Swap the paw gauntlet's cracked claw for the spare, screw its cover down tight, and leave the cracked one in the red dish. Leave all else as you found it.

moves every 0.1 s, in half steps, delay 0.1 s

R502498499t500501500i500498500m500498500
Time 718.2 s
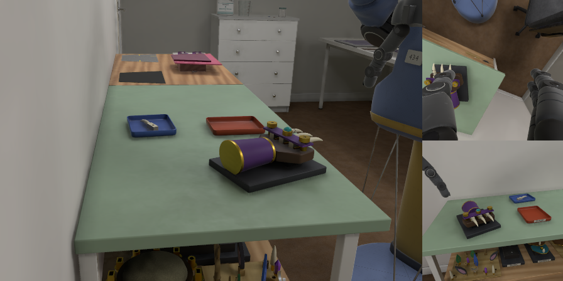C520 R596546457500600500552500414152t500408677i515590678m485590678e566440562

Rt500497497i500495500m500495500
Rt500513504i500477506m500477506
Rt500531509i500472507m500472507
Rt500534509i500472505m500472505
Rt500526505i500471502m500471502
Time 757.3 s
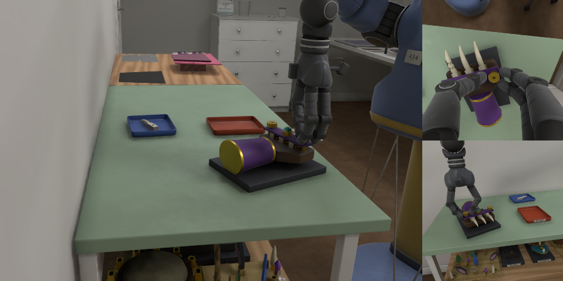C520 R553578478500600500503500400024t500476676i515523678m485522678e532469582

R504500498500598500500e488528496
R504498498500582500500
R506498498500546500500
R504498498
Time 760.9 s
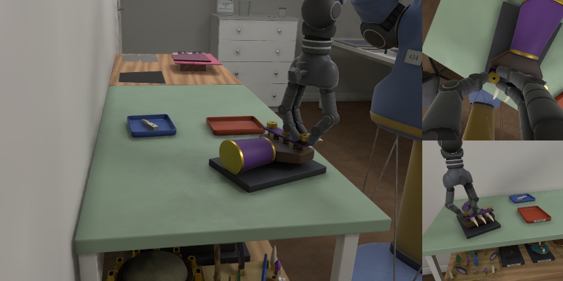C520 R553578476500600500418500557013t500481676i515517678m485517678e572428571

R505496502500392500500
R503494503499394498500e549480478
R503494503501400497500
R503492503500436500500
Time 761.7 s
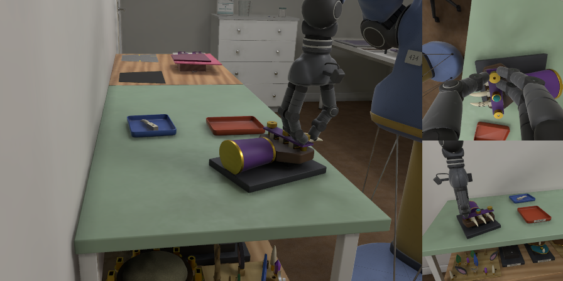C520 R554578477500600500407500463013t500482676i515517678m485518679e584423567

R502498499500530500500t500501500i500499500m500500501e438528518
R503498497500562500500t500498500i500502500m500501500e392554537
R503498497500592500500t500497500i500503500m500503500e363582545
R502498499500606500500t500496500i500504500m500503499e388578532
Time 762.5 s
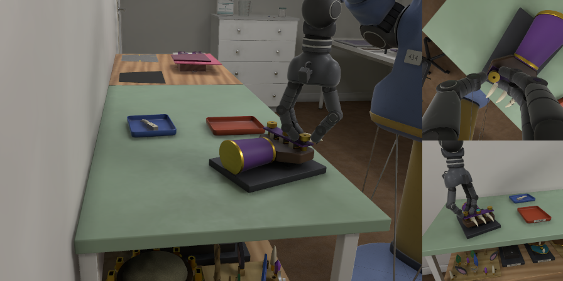C520 R554577476500600499426500567024t500477677i515523678m485524678e553442578

R497500499502602499500m500499500e468538500
R499500498503600501500t500499500
R501498497501602502500
R502498499501604502500e469538504
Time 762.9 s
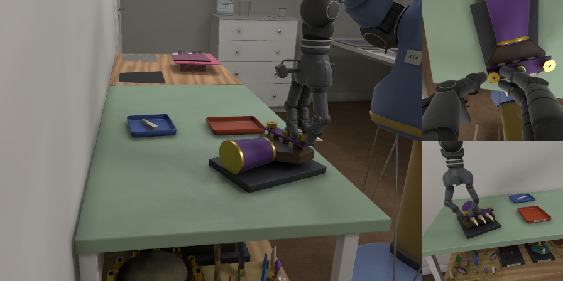C520 R553578476500600500493500600024t500476677i515523678m485523678e546450579

R500496500500602500500
R500498500500596500500
R501498502501592502500e481526501
R501500502501588502500e492512497
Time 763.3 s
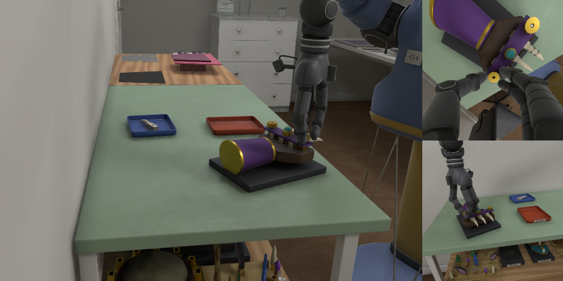C520 R552577476501600500562500579025t500476677i515523678m485523678e540456581

R503498501501594502500
R503498501500600500500e481530501
R503498501500602500500
R501498502500602500500
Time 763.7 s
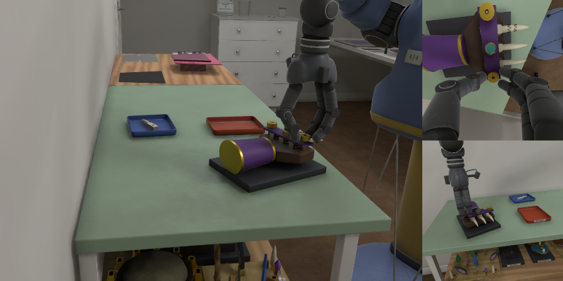C520 R552578477500600500598500520025t500476677i515523678m485523678e537461581

R503498501500600500500e478534500
R505498502500598500500
R505498502501598502500
R505498502501598502500e486530497
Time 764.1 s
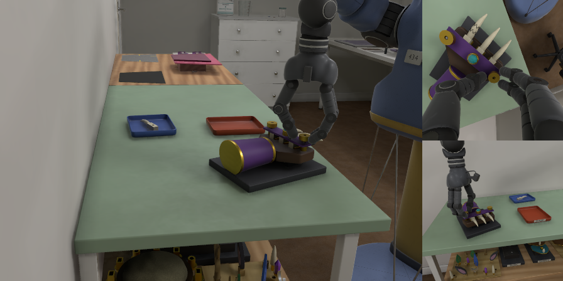C520 R552577477500600499585500448025t500476677i515523678m485523678e533468582

R504498500500596500500
R504498500500598500500e487528499
R503498501500596500500
R504498498500592500500e490526496
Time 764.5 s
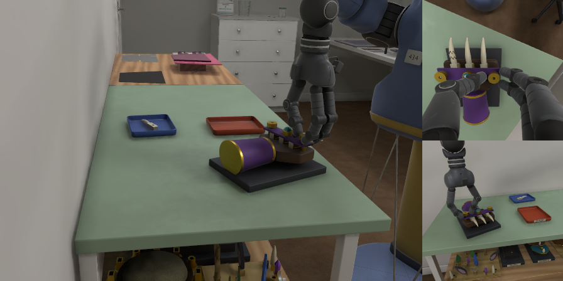C520 R553577478500600500529500404025t500476677i515523678m485523678e530473582

R506500498500590500500e503498497
R506498498500594500500e507490495
R506496500501594502500
R504498500500568500500
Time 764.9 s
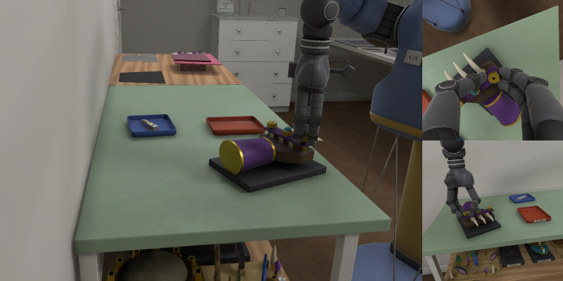C520 R553577477500600500462500408025t500476677i515523678m485523678e530473582

R500500500500530500500
hold
hold
hold
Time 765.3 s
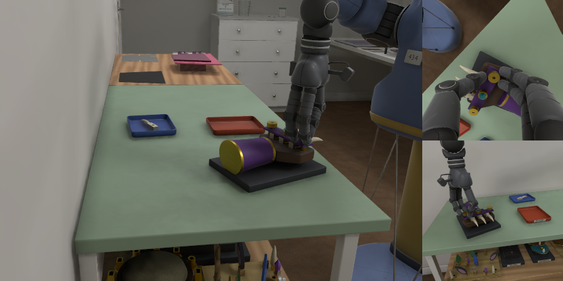C520 R553578477500600500442500418025t500476677i515523678m485523678e530475582

hold
R504498498500498500500t500505500i500494500m500494500e506488500
R504498498500494500500e511476500
R503496501500482500500t500505500i500494500m500494500e515470500
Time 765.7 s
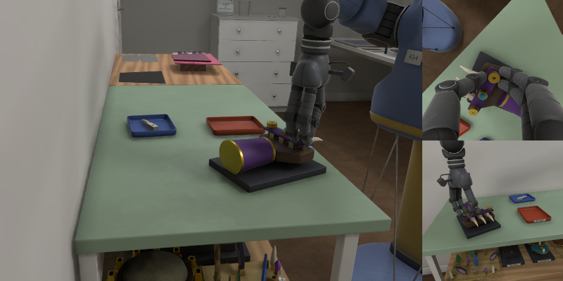C520 R553578477500600500444500417021t500478677i515521678m485521678e531472582

R503496501500464500500t500502500i500494500m500498500e506488500
R503498501500438500500t500502499i500497499m500497499
R500498500500416500500t500505498i500494498m500494498
R500498500500406500500t500509497i500493497m500492497e511480500
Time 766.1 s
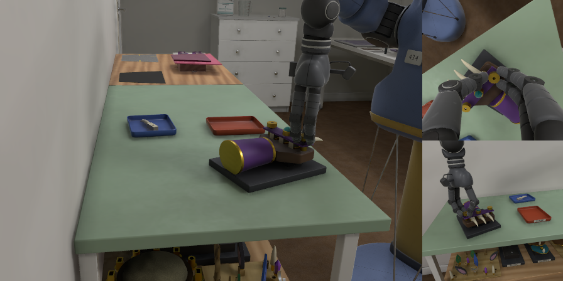C520 R553578477500600500475500403016t500480677i515518679m485519679e533468582

R500498500500402500500t500510497i500492497m500492497
R502496499500402500500t500510496i500492497m500492497e516474498
R502496499500400500500
R502496499500398500500m500491497e517472495
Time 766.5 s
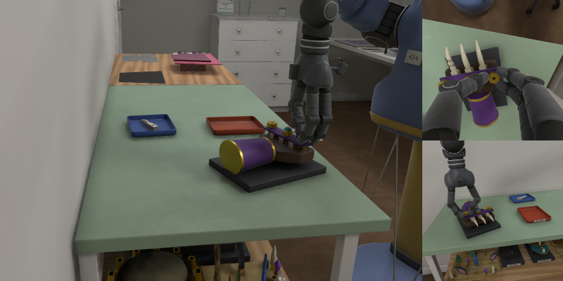C520 R552578477500600500545500411013t500481676i515517678m485517678e536462582

R501496497500398500500
R501496497500400500500e521470494
R501496497500400500500
R503496497500398500500
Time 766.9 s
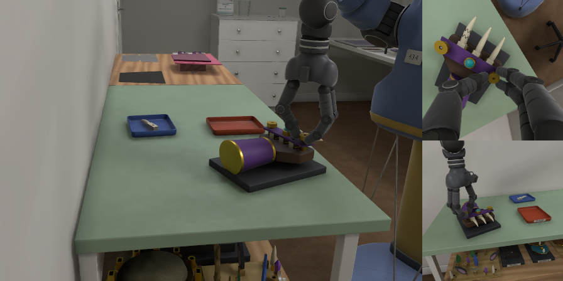C520 R552578477500600500594500465013t500481676i515516678m485517678e541456581

R503496497500398500500e527470491
R504498498500400500500
R504496498500400500500e529470491
R504498498500398500500
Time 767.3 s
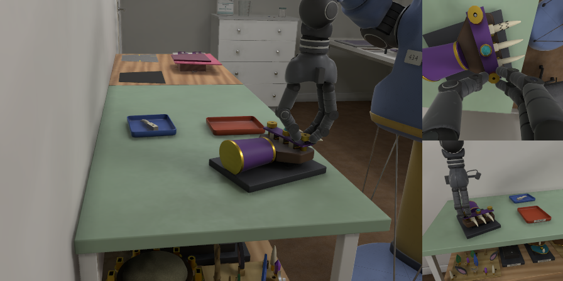C520 R552578477500600500592500539013t500481676i515516678m485517678e547448580

R506496498500396500500e532470487
R506498498500394500500
R506496498500394500500e536468488
R506498500500394500500
